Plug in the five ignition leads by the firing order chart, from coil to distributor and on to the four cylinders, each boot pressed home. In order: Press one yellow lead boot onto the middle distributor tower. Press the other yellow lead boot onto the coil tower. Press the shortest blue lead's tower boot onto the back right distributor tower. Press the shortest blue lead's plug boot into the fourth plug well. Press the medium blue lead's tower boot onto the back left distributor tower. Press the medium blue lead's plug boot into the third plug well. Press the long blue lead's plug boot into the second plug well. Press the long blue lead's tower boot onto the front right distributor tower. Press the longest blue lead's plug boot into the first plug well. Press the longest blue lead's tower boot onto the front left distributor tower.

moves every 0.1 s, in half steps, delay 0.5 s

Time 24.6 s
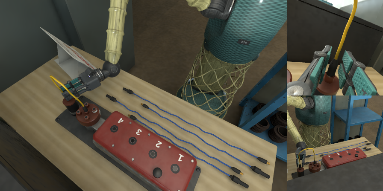C555 R421638355421505439438499579026e489552474

R559508501554484498500
R560510497554482496500
R562512495554478494500e600420422
R561512491551476492500
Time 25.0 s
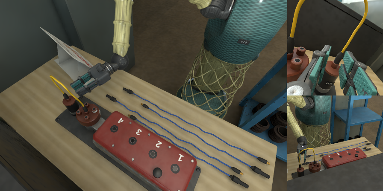C555 R436638358427523436432473568029e499535472

R563514489551476492500
R561518487549474490500
R560518483549472488500
R558518483547470488500
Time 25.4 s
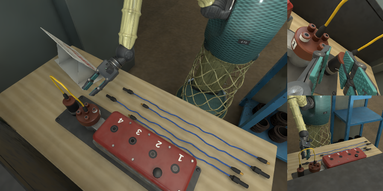C555 R448640358438550440422453542029e517517459

R558518483545468489500
R558520481543466487500
R556520481541464487500
R554522480539460487500
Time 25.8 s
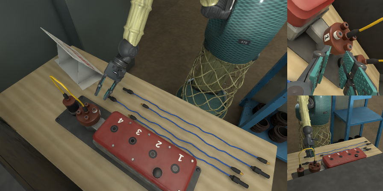C555 R460643356451571449414450512029e536508443

R554522482537460488500e497520476
R554524482535458488500
R552524482533456490500
R548526480531454492500
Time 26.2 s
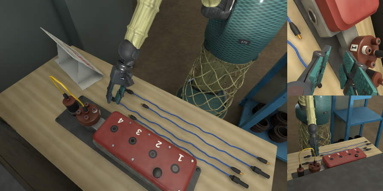C555 R474648351471590467413461470029e546508432

R546528480529454493500
R541530485522460495500
R533532488516470496500
R521530491510482499500
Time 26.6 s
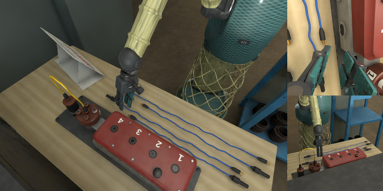C555 R485654347487598485426480435029e545512426

R509524495504490500500
R504514500
hold
R502500500
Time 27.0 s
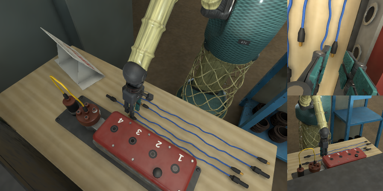C555 R493660344492600497446494416029e545518419

hold
hold
hold
R500498502
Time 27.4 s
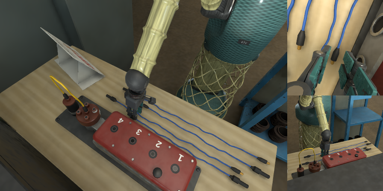C555 R494663344492600498448494415029e544521417

hold
hold
hold
hold
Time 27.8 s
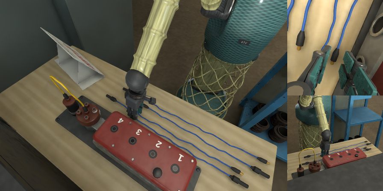C555 R494663344492600498448494415029e544521417

R503518494500504500500
R509536487502506500500e495524476
R507546489502504500500e491530475
R501542494
R500530498
R500518498
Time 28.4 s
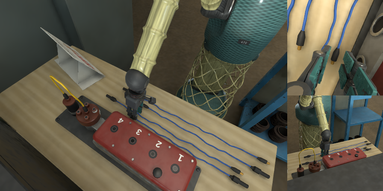C555 R494666343492600498447494416029e544522416

R500508500
R500504502
hold
hold
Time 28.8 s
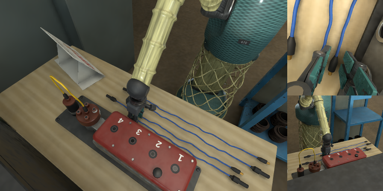C555 R495673342493600499446495416029e543527412

R502500500500500500479
hold
hold
hold
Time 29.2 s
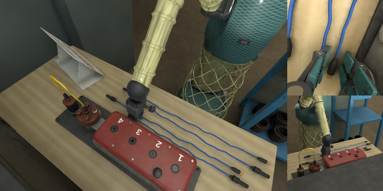C555 R494675342493600499446495416029e542528411

hold
hold
hold
hold
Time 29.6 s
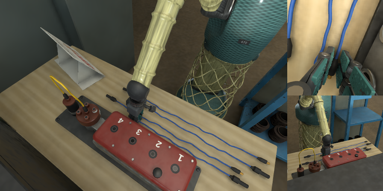C555 R495675342493600499446495416015e542528411

hold
hold
R500500498
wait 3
R500484502
R498466504
R495444511496502496500
R490430521491506491500
R478430537484508486500
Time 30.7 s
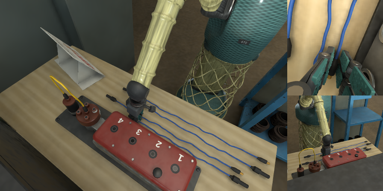C555 R494675342493600499446495416015e542528411

R468440550478510480500
R458452557475514479500e406482640
R455464562475516479500
R453472560474518481500
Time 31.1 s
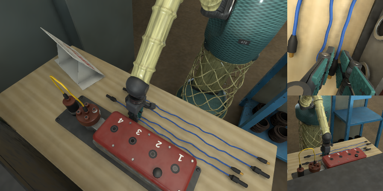C555 R493664344495600495444494418015e541521419

R450478558474518481500
R448478552474518483500
R443480549474520483500
R443480545474520485500
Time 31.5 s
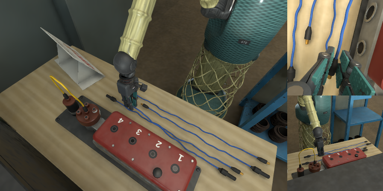C555 R486654354507598480436489424015e523516447

R442476539472520485500e446556625
R443474533472522485500e452562618
R443474527472522487500
R440470521472520487500
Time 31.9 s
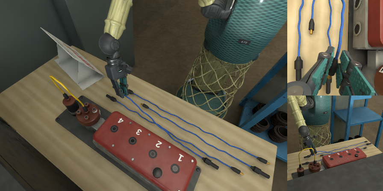C555 R475649366515590460425484436015e508522476

R442468517472520487500
R447468512473520489500e487538558
R451470510475520491500e503502522
R452466506475520491500e508486501
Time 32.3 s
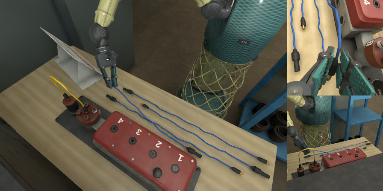C555 R461644375517578440414482453015e497534501

R452462502473522491500e506488497
R458456499471522491500e504494500
R465452494471522489500e500500500
R485464478469524490500e489520507
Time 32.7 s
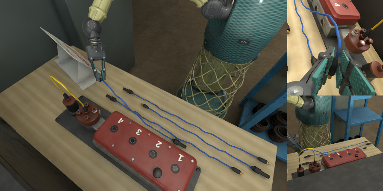C555 R447637379512560421405483472015e494542513

R511482454469522492500e474550517
R521500441469522492500e457590527
R517508440469522492500e447622532
R507510441471520491500e450624522
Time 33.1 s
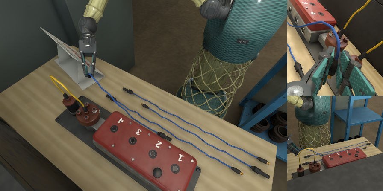C555 R436629379503542409401487491015e496538513

R499512444475518493500e456620505
R494514446477516495500
R490512453485510496500
R491510455
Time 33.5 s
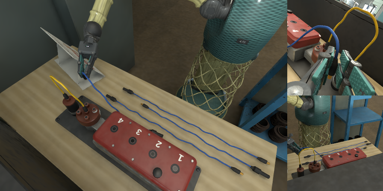C555 R438626369491524403401492507015e490553518

R494506450498502500500e496480430
R498506448498502500500e502462415
R501504439e504466411
R502504435e502484415
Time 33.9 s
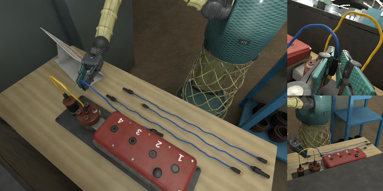C555 R438629356479507402402499521015e482572515

R502502447e500496436
R504502465
R504500483
hold
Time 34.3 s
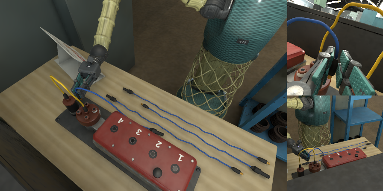C555 R435631347478506403402500522015e483566499

R500502500
hold
hold
hold
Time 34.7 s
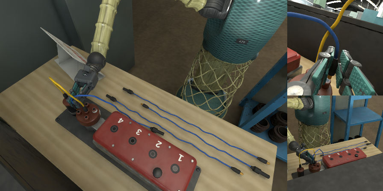C555 R435632336478506403402500522015e483564488

hold
hold
R504496500
hold
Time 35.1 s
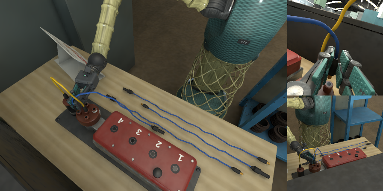C555 R436631336478506403402500522015e483565488

hold
hold
R504498500
hold
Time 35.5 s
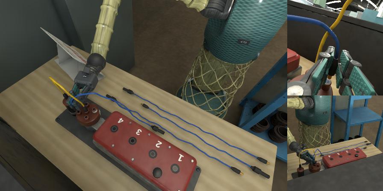C555 R434633336478506403402500522015e483565488

hold
hold
hold
hold
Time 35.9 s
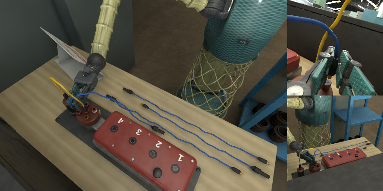C555 R435632336478506403402500522015e483565488

hold
hold
hold
hold
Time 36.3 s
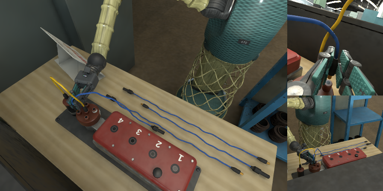C555 R435632336478506403402500522015e483565488

hold
hold
hold
hold
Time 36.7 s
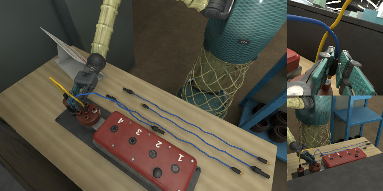C555 R434632336478506403402500522015e483565488

hold
hold
hold
hold
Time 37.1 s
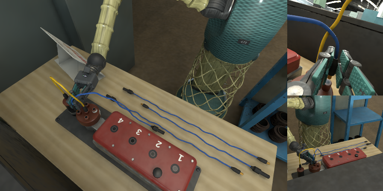C555 R435632336478506403402500522015e483565488

hold
R502498500
R500502502500498500500
R500506502502498500500
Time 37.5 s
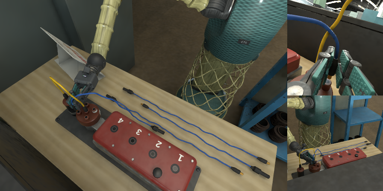C555 R434632336478506403402500522015e483565488

R500510502
R502508500
R504508500
R504508500
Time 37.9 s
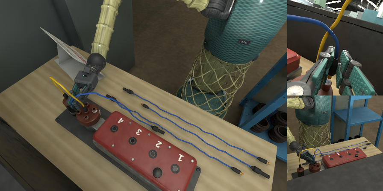C555 R434633336479506402402500521015e483565488

R502508500
R502512500
R502516500
R500522500
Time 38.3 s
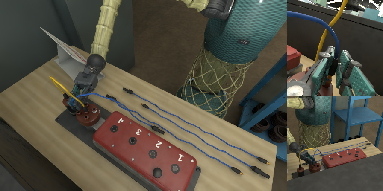C555 R434635337479507402402500521015e482566488

R500524500
R498524502
R498526500
R500526500
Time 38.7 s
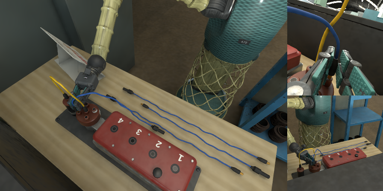C555 R435636336479505402402499521015e482567487

R500528500
R498530500
hold
hold
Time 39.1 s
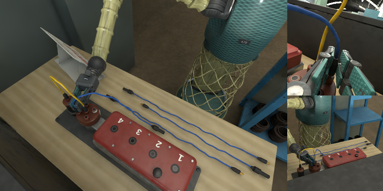C555 R435637336480505402402501520015e482568486

R498522500
hold
R498516500
R498506500
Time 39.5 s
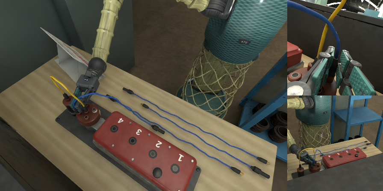C555 R435639336480504402402501520015e482569486

R498500500
R498498500
hold
R500498500
hold
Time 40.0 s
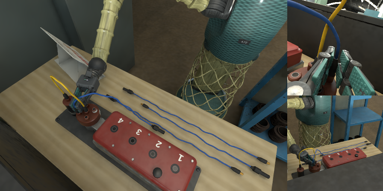C555 R435639336480505402402500521015e482568486

hold
R498498500502502500510
R496500500502502500508
hold
R502500500
hold
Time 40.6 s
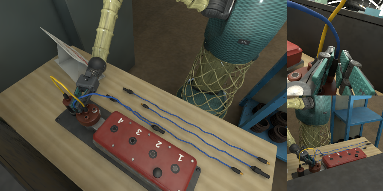C555 R435638336480506402402500520015e482568486

hold
hold
R502500500
hold
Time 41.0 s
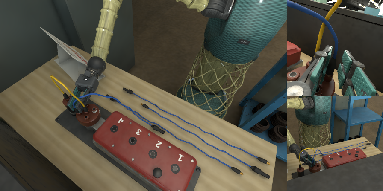C555 R434638337479507402402501521023e482568487

hold
R506498515
R512494533
R523488556
R530482565500498500512
R535486554502496496500e499526591
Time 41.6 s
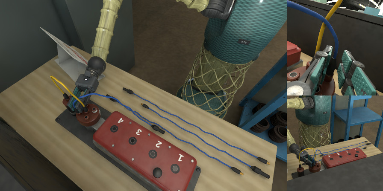C555 R434638337479507403402501521023e482568487

R535490540505496491500e498540587
R534490534507496489500e501536576
R536488532509494487500
R538490528514494482500
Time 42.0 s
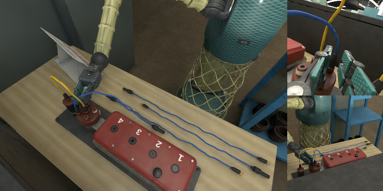C555 R438637347479507403402501521024e482569501

R541492523518494478500e511492541
R547492521519496476500e518446516
R551492520521498475500e528394485
R556490516525502475500e538372467
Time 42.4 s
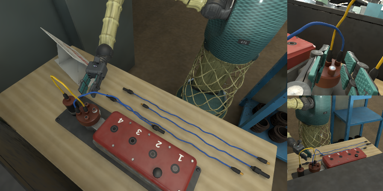C555 R446635356483515403402509518035e482576517

R564492513527506475500e543378459
R569492508527510477500e543390457
R571496504527512477500e545398450
R568502500526514479500e547402438
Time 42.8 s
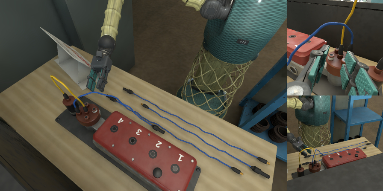C555 R453634362490532406405525519035e486563521

R566508496524518479500e550404430
R558510495522520481500e564390408
R554514494520518486500e557416417
R549512492520516486500e515480474
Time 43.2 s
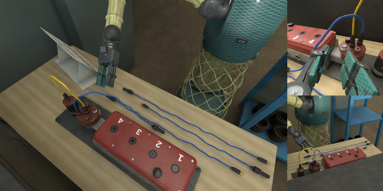C555 R464632364491549414411536530035e494542515

R539506493518518484500e508490481
R532510496518524482500
R543512485520526482500
R556506477520526484500
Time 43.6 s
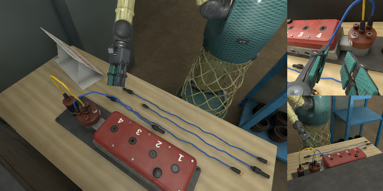C555 R479633362487566426424541549035e509518495

R558504477518526484500
R554508478516528484500
R544512477516530482500
R535516476514530482500
